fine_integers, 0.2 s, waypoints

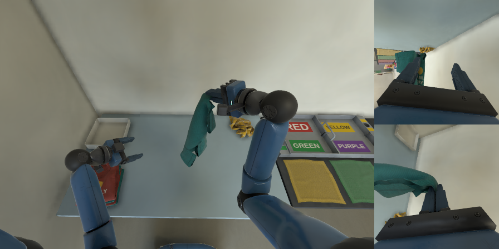R 546 -79 596, 70 58 -42, 32 27 91, 7. L 507 227 330, 58 -58 -57, 81 52 28, 75. Base. Head 0 50. Camera 108 1 963, 64 0 -77, 0 -100 0
54646,-7921,59573,9815,21013,13356,671,50750,22749,32968,11814,18456,-2500,7509,0,0,0,2,8712

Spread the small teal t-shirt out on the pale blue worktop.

54610,-8008,59607,9813,20993,13387,540,50673,22651,33036,11814,18458,-2502,7509,15,6,2,2,8727
